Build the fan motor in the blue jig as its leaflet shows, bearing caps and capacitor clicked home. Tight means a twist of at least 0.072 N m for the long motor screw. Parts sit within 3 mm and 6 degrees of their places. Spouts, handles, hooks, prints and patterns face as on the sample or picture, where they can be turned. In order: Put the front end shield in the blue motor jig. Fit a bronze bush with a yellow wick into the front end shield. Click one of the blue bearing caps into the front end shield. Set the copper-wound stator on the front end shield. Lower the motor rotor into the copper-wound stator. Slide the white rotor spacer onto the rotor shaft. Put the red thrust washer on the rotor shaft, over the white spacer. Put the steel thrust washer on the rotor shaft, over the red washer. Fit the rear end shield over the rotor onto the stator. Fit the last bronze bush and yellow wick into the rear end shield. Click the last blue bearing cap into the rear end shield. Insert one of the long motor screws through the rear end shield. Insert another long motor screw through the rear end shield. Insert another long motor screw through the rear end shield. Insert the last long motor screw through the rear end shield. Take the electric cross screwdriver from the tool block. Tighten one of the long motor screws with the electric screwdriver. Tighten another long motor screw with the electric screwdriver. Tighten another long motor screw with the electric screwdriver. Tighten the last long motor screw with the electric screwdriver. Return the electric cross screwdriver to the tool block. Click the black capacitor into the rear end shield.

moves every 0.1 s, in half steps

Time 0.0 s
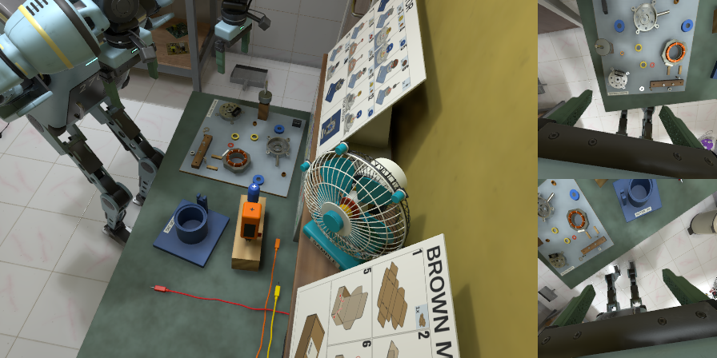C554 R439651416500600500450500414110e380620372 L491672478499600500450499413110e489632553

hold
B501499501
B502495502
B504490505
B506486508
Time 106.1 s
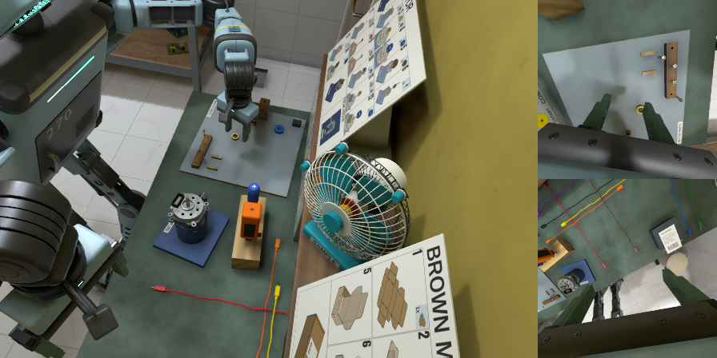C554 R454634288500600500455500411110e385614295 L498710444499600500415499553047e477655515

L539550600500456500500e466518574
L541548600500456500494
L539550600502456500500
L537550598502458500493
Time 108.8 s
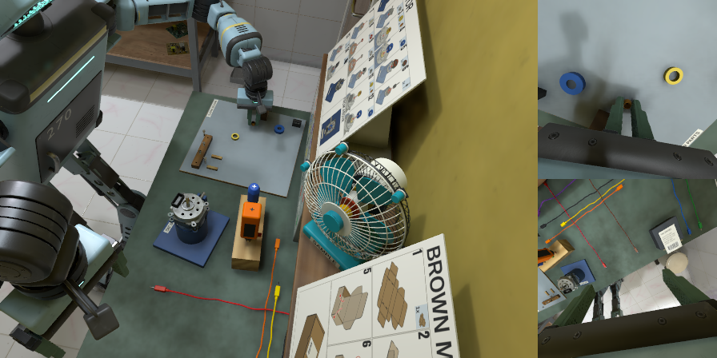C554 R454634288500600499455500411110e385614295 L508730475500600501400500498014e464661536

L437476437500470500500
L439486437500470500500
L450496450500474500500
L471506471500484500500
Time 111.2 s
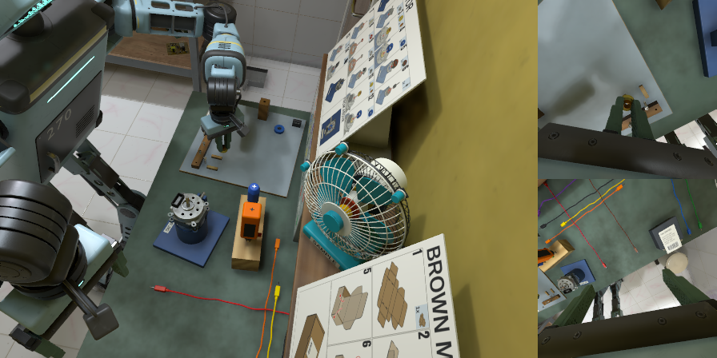C554 R454634288500600499455500411110e385614295 L487714430500600501417501445014e478662508

L469448396498470500500e521478401
L471448396500470500500e515472397
L471448398500470500500e507472394
L471448396500470500500e499474396
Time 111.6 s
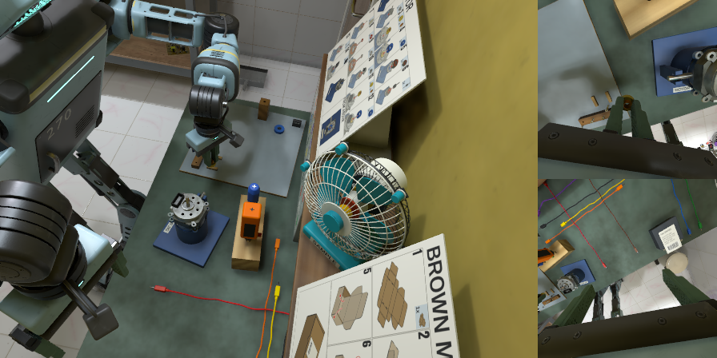C554 R454634288500600499455500411110e385614295 L481702407500600501431501427014e481656486

L473448399500470500500e491472395
L471448398498470500500e485470397
L471450398498470500500e477468399
L473452401498470500500e469468398
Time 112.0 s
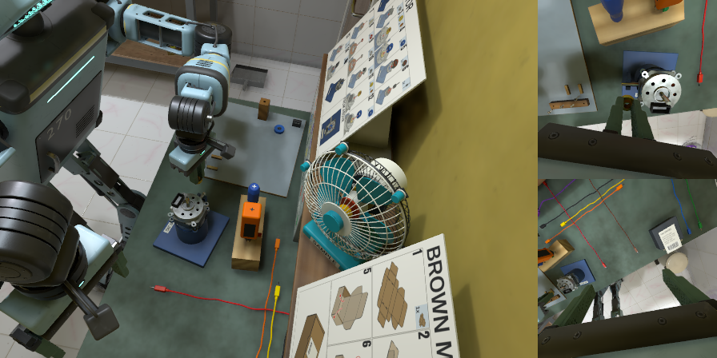C554 R454634288500600499455500411110e386614295 L474691385500600501450501413014e478650462

L476460413500472500500e464470412
L479474429500478500500
L488490457498486498500
L495506484498494500500
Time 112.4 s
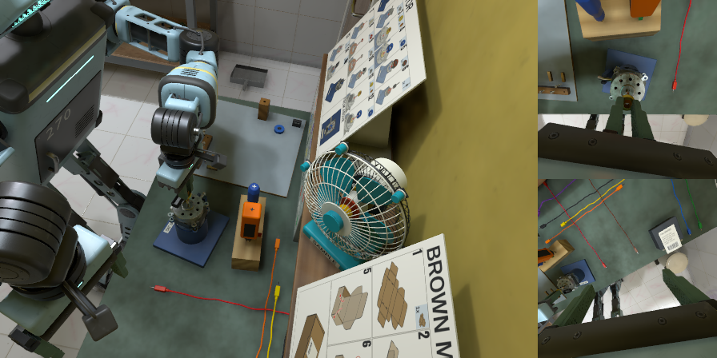C554 R454634288500600500455500411110e385614295 L471687372500600501463501407014e471645447

hold
L502502500
hold
hold
hold
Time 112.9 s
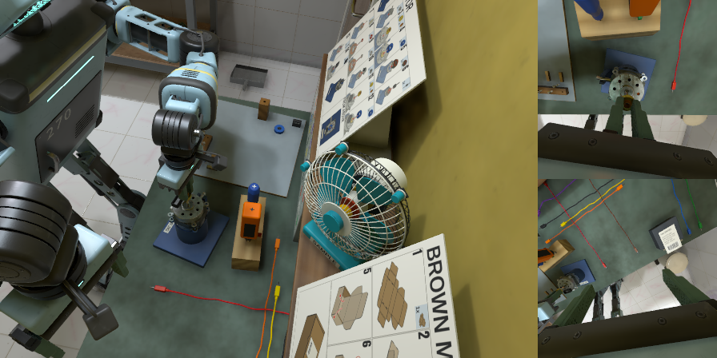C554 R454634288500600500455500411110e385614295 L471687371500600501463501407014e471646447

hold
L502504502
L504510502
L504512502
L502512500
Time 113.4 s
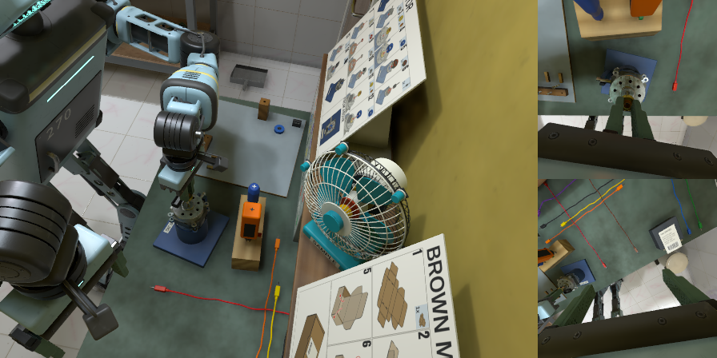C554 R454634288500600500455500411110e385614295 L471689372500600501463501407014e472647447

L498518500502498502500
L498524500502498504500
L498528500502500506500
L500530500502500506500
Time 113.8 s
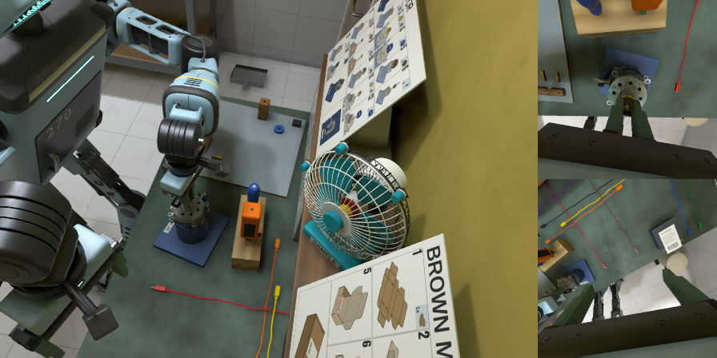C554 R454634288500600500455500411110e385614295 L471694372497600502464501407014e471650447

L500522500502500504500
L500512500
L500504498
L502504498
